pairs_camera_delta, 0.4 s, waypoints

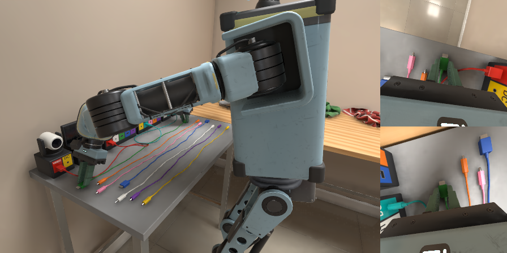R -29 -39 1368, 16 69 70, 88 22 -43, 20. L -369 188 797, -24 97 2, -88 -22 42, 20. Base. Camera 1320, 4 -92 -39

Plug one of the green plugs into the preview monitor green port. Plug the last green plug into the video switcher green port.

R: position x=-9 y=-31 z=-30 rotation rx=+0.3 ry=-5.9 rz=-2.4 grip=-20 | L: position x=+2 y=-27 z=-6 rotation rx=-0.2 ry=+6.3 rz=+2.8 grip=-20 | base forward=+0 left=+0 turn_left=+0.0
